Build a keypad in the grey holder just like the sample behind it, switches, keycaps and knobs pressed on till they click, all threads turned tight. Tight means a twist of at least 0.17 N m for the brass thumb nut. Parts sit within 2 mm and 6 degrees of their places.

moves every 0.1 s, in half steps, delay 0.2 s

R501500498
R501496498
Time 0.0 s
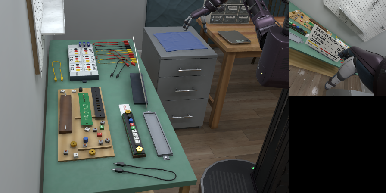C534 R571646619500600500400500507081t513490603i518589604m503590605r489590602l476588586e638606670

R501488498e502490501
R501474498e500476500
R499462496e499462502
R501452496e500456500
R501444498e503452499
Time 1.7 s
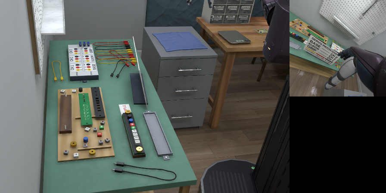C534 R571614619500600500400500507081t513490603i518589604m503590605r489590602l476588586e638576669

R501454496e502456501
R501460498e501460503
R501472498e499466504
R501486498
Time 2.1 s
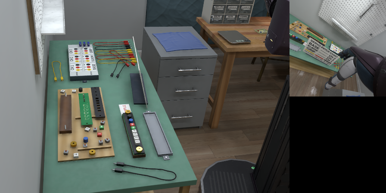C534 R571605619500600500400500507081t513490603i518589604m503590605r489590602l476588586e638567669

hold
hold
hold
hold
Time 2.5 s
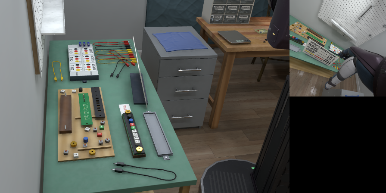C534 R572602619500600500400500507081t513490603i518589604m503590605r489590602l476588586e638562670

hold
B502500505
B506500514
B510500524
B513501533
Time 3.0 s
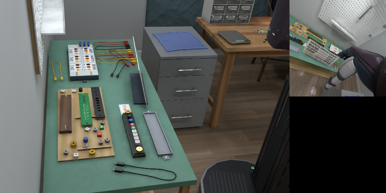C534 R571601618500600500400500506081t513490603i518589604m503590605r489590602l476588586e637562670

B516501542
B520501551
B523501558
R497500497 B526502565
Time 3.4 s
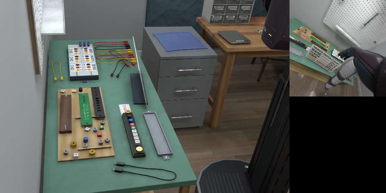C534 R559602607500600500400500496081t513490603i518589604m503590605r489590602l476588586e622562666

B528503571
B530503575
B532503580
B533503583
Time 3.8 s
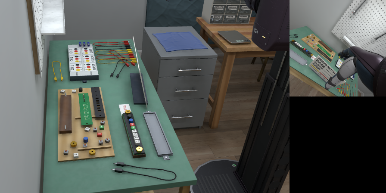C534 R541602585500600500403500476081t513490603i518589604m503590605r489590602l476588586e593562655

B533503585
B533503584
B533503584
B532503582
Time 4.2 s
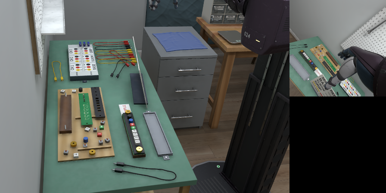C534 R525602552500600500411500454081t513490603i518589604m503590605r489590602l476588586e559562633

B531503580
B530502576
B528502571
B526502564
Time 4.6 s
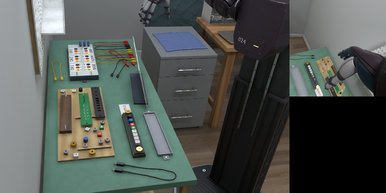C534 R518602517500600500425500434081t513490603i518589604m503590605r489590602l476588586e531562604

B523502557
B520501551
B517501543
B513500534
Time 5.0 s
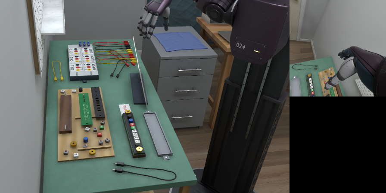C534 R517602490500600500438500422081t513490603i518589604m503590605r489590602l476588586e514562576

B509500524
B505500514
hold
hold
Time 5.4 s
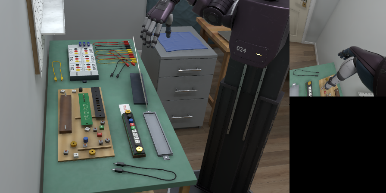C534 R519602476500600500445500416081t513490603i518589604m503590605r489590602l476588586e508562560

hold
hold
hold
hold
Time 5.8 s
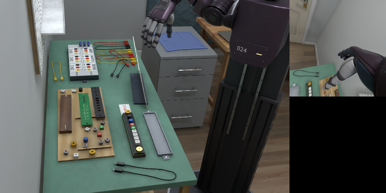C534 R519601476500600500446500416081t513490603i518589604m503590605r489590602l476588586e507562559

hold
R503500497
R504500495500498500500
R503502491500496500500e494508494
R504504487500494500500e491512489
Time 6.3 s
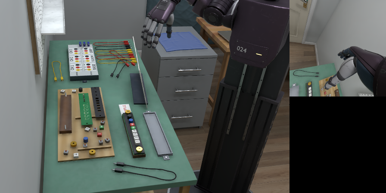C534 R519602476500600500446500416081t513490603i518589604m503590605r489590602l476588586e507562559

R506506483497494501500e492512487
R507506479497494501500e490514484
R508506477498492499500e489516482
R509508473498490499500e488518479
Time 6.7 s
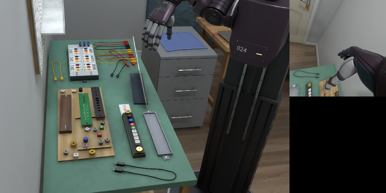C534 R520602474500600500449500414081t513490603i518589604m503590605r489590602l476588586e506563557

R509508472496490499500e486522479
R510512470496490499500e485528476
R508514469494490498500e485532476
R509514467495490496500e485534476
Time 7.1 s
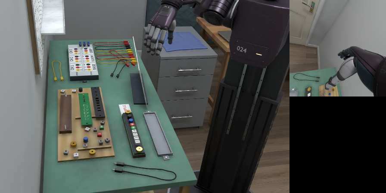C534 R521604468501600498454499411081t513490603i518589604m503590605r489590602l476588586e504566552

R509514465493490496500e485538476
R509518465493490496500e485544474
R508520465492490493500e485552476
R505522466490492491500e486558479
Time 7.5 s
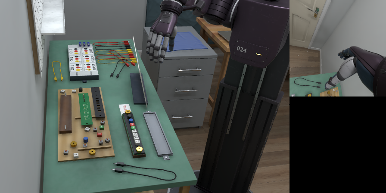C534 R523607462503600495461497408081t513490603i518589604m503590605r489590602l476588586e501573546

R502522469490494492500e489558484
R499524472490496492500e492558485
R496526473489498490500e494562492
R489530475489500488500e495568496
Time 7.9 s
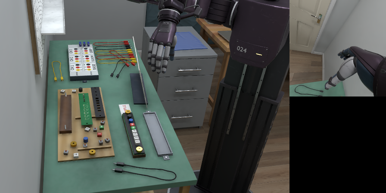C534 R524611455509599489466493406081t513490603i518589604m503590605r489590602l476588586e498584541

R484534480489502488500
R477536486491506489500
R471540492490508491500e507586511
R463544498491512489500e511604510
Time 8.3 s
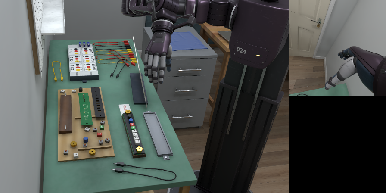C534 R522617449517597483466489407081t513490603i518589604m503590605r489590602l476588586e497596539

R454554506493516489500e516600520
R447558514494518492500e520580530
R446558522496520492500e522568535
R443562532498522493500e524560542
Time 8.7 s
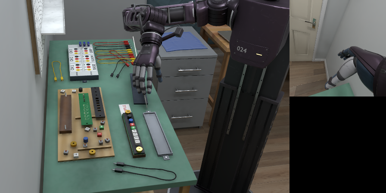C534 R514626448523594476458487410081t513490603i518589604m503590605r489590602l476588586e499612542

R440564541502522494500e525554544
R437568551503524497500e530552548
R438570561505526497500e532546551
R439568570509526499500e533538553
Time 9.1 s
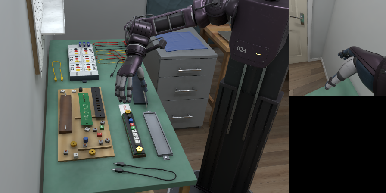C534 R502639454524592471444488418081t513490603i518589604m503590605r489590602l476588586e504625550

R438568579510526501500e534532556
R440566585512526502500e534524556
R445562591513526504500e534518556
R449556597515524505500e533514553
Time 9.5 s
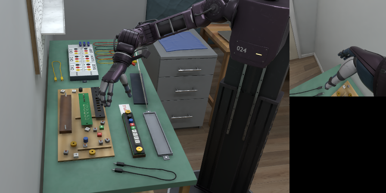C534 R488653468520593471430493429081t513490603i518589604m503590605r489590602l476588586e510633561

R455550597517522506500e532508551
R460544596517520506500e529502547
R462538595517520506500e527498545
R467532594517518506500
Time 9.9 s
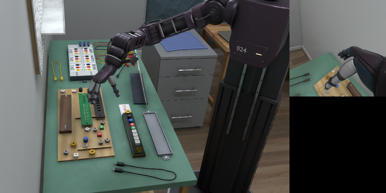C534 R476665488513596477419497441081t513490603i518589604m503590605r489590602l476588586e517636572

R470526589517516506500
R475518582517514506500
R479514575515514505500
R484510568513512504500
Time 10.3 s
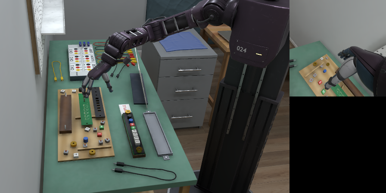C534 R468672508507599487412499452081t513490603i518589604m503590605r489590602l476588586e522635581

R487508559511510506500e513488523
R489504547511506506500
R492502535509504503500
R496502526508504503500
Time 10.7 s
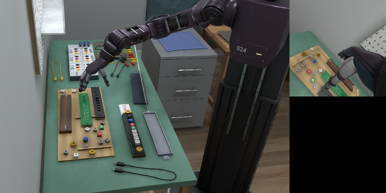C534 R464674523502600495409500459081t513490603i518589604m503590605r489590602l476588586e526634587

R497500516504504501500
R500500506
hold
hold
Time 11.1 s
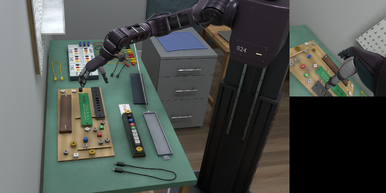C534 R462675529500600500408500462081t513490603i518589604m503590605r489590602l476588586e528633589

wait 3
R503498497
hold
hold
R481512506t500502501i500498501m500498500r500498500l500498501
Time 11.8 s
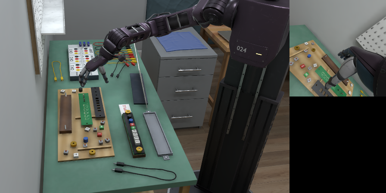C534 R462675529500600500407500462081t513490603i518589604m503590605r489590602l476588586e528633589

R459526516500502500500t500512501i500488501m500488500r500488500l500491504
R432542526500510500500t500511501
R415552533500516500500t500506500i500495500m500495500r500496500
R405558538502520501500m500499500r500497500l500498501
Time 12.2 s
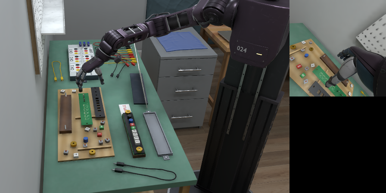C534 R456678531500600500407500463074t513496605i518582606m503583605r490583602l476583588e526633588

R405556538501522503500t500509501i500496501m500497500
R415550535501518503500t500502500i500498500m500497500
R429542529499514502500t500511500i500495500
R451530520t500497499i500501499
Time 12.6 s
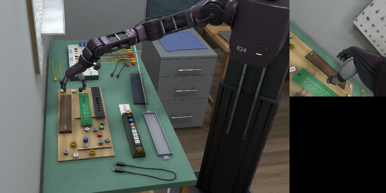C534 R437690539501600500403501476062t513503605i518577606m503578605r490578602l476579590e519634578

R471518511t500497500
R487508506
R497502501501500503500
hold
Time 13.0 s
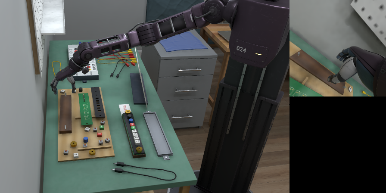C534 R428696542501600500402501481062t513503605i518577605m503577605r490578602l476579590e513635566

hold
hold
hold
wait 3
R502498501
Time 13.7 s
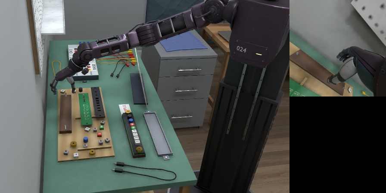C534 R427696542500600500402500481063t513502605i518577605m503577605r490578602l476579590e513635565

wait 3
R504500499
R504514499e497514501
R503532499e498532499
R503546499e497546495
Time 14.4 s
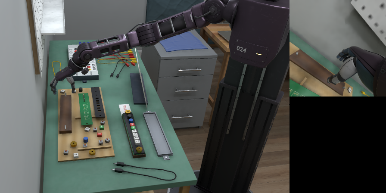C534 R427696543500600500402500481063t513502605i518577605m503577605r490578602l476579590e513635565

R503552499e499548491
R503548499e498546493
R503546499e497546495
R503542499e499544497
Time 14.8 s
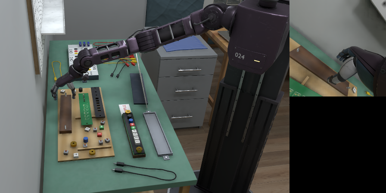C534 R427705543500600500402500480063t513502605i518577605m503577605r490578602l476579590e513643564

R503534499e499540502
R502518501e500530506
hold
hold
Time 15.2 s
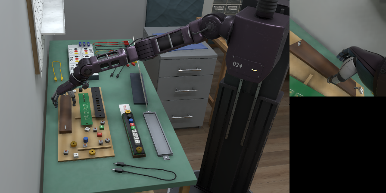C534 R427714542500600500402500481063t513502605i518577605m503577605r490578602l476579590e513652564

hold
hold
hold
R503510497
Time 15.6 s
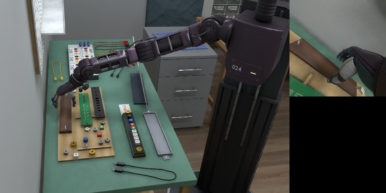C534 R427715543500600500402500481063t513502605i518577605m503577605r490578602l476579590e513653565

R503520497
R505528497
R504530499
R503526499
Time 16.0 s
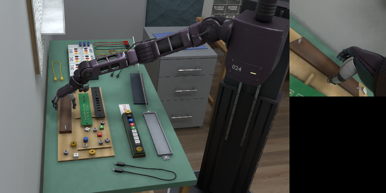C534 R427717542500600500402500481063t513502605i518577605m503577605r490578602l476579590e513654563

R503516499
R503508499
hold
hold
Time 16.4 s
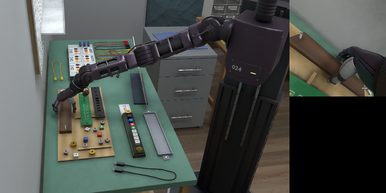C534 R427722542500600500402500480063t513502605i518577605m503577605r490578602l476579590e512656559

hold
Rt500504500i500494500m500495500r500495500l500490502
hold
Ri500494500m500495500
Rt500504500i500494500m500495500r500495500l500495500
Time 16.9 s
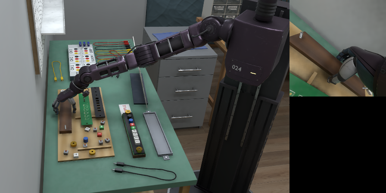C534 R427723542500600500402500481059t513503605i518575605m503575605r490575602l476574591e512656559

Ri500494500m500495500r500495500l500496500
Rt500504500i500494500m500495500r500495500l500496500
Rt500504500i500501500m500495500r500495500l500495500
Rt500499500i500501500m500495500r500495500l500495500
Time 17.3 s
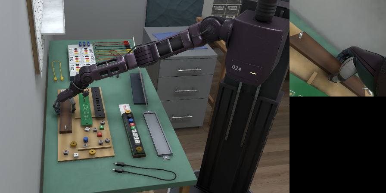C534 R427723542500600500402500481049t513507605i518568605m503569605r490569602l476566592e512656559

Rt500506500i500496500m500499500r500495500l500499500
Rt501518498i500490499m500496499r500498500
Rt502531494i500484498m500494498r500497499
Rt502532493m500493498r500496499
